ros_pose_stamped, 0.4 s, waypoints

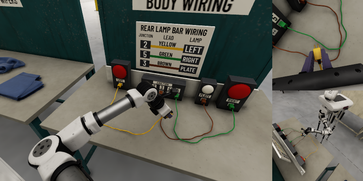R 716 117 103, 45 -36 -82, -60 -80 2, 21. Base. Camera 246 41 604, 69 38 -62, 48 -88 0
pose: {position: {x: 0.7158, y: 0.1172, z: 0.1026}, orientation: {x: 0.905, y: -0.299, z: 0.284, w: 0.104}}
gripper: {position: 0.0208}
base: {forward: 0.0000, left: 0.0000, turn_left: 0.000}

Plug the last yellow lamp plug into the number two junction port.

pose: {position: {x: 0.8156, y: 0.2202, z: 0.1022}, orientation: {x: 0.952, y: -0.063, z: 0.297, w: 0.025}}
gripper: {position: 0.0000}
base: {forward: -0.0001, left: 0.0000, turn_left: 0.000}
